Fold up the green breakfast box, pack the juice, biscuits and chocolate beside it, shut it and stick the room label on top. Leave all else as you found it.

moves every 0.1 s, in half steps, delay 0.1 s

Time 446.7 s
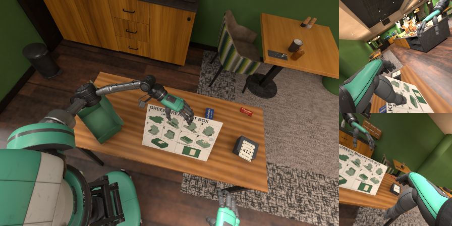C561 R560672250506590544544458579096t515491624i521603625m504602625r488603622l472602604e496687163 L530674335533590471415542533088t515504624i521402625m504401625r488401622l473401605e419678368

B503499499
B503499499
B504499499
B504499499
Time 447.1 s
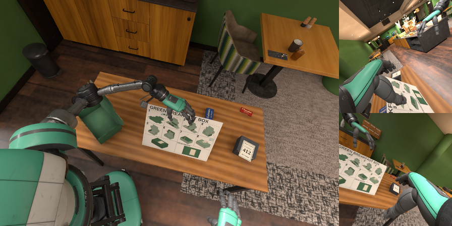C561 R562672250507590544544458579096t515491624i521603625m504602625r488603622l472602604e497687163 L532674335533590470416542533088t515504624i521402625m504401625r488401622l473401605e421678368

B504499499
B504499499
B505499499
B505499499
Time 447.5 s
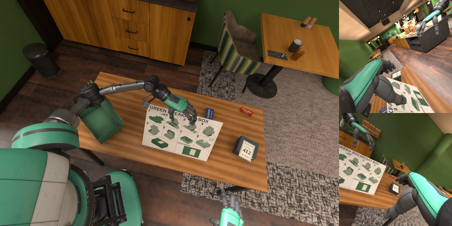C561 R564672249507590544544458579096t515491624i521603625m504602625r488603622l472602604e499687163 L534674335533590470416542533088t515504624i521402625m504401625r488401622l473401605e423678368

B505498499
B505498499
B505499499
B505499499
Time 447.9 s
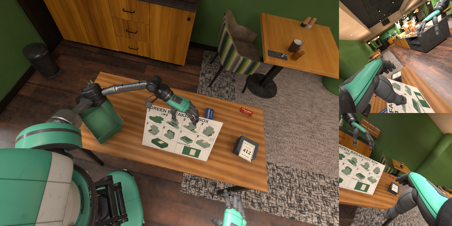C561 R566672249507590544545458579096t515491624i521603625m504602625r488603622l472602604e501687163 L536674335533590470416542534088t515504624i521402625m504401625r488401622l473401605e425678368

B505499499
B506499498
B506499498
B505498499
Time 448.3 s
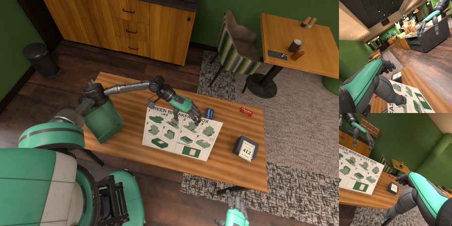C561 R568672249507590544545458579096t515491624i521603625m504602625r488603622l472602604e503687163 L539674335533590470416542534088t515504624i521402625m504401625r488401622l473401605e428678369

B505498499
B505498499
B505499499
B505499499
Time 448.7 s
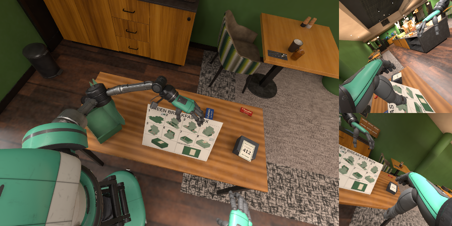C561 R571672248507590544545458579096t515491624i521603625m504602625r488603622l472602604e505687163 L542674334533590470416542534088t515504624i521402625m504401625r488401622l473401605e431678369

B505499498
B505499499
B504499499
B504499499
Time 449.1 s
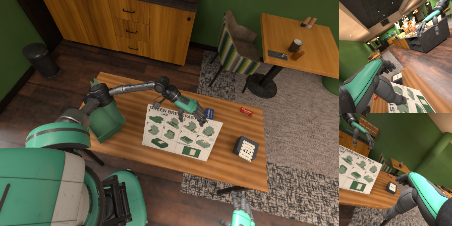C561 R573672248507590544545458579096t515491624i521603625m504602625r488603622l472602604e507687163 L544674334532590470416542535088t515504624i521402625m504401625r488401622l473401605e434678369

B504499499
B504499499
B503499499
B503499499
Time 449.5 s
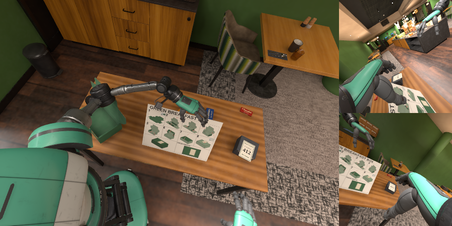C561 R575672248507590544546458578096t515491624i521603625m504602625r488603622l472602604e508687163 L546674334532590470416542535088t515504624i521402625m504401625r488401622l473401605e436678369

B503499499
B503499499
B502499500
B502500500
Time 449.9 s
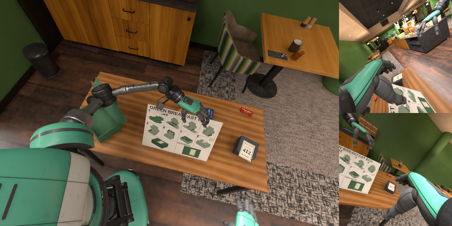C561 R576672247508590544546458578096t515491624i521603625m504602625r488603622l472602604e509687163 L548674333532590470416542535088t515504624i521402625m504401625r488401622l473401605e438678369

B502500500
hold
hold
B501500499
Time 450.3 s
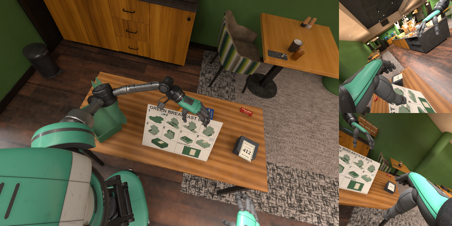C561 R577672248508590544546458578096t515491624i521603625m504602625r488603622l472602604e510687163 L548674334532590470416542535088t515504624i521402625m504401625r488401622l473401605e438678369

hold
hold
B502499500
B504499499
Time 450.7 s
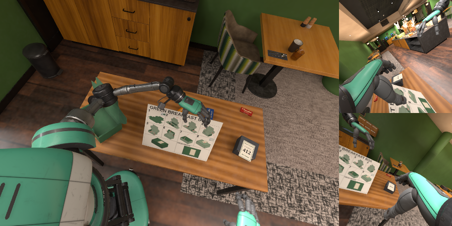C561 R577672247508590544546458578096t515491624i521603625m504602625r488603622l472602604e510687163 L549674334532590470416542535088t515504624i521402625m504401625r488401622l473401605e439678369

B505498499
B506498499
B508498498
B509498498
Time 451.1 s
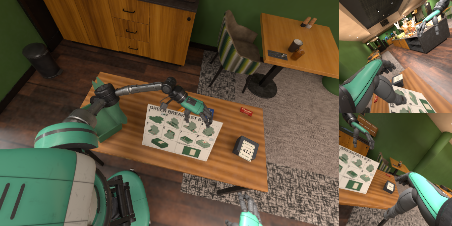C561 R579672247508590544546458578096t515491624i521603625m504602625r488603622l472602604e512687162 L551674333532590470416542536088t515504624i521402625m504401625r488401622l473401605e441678369

B509498498
B509497498
B510497497
B510497497
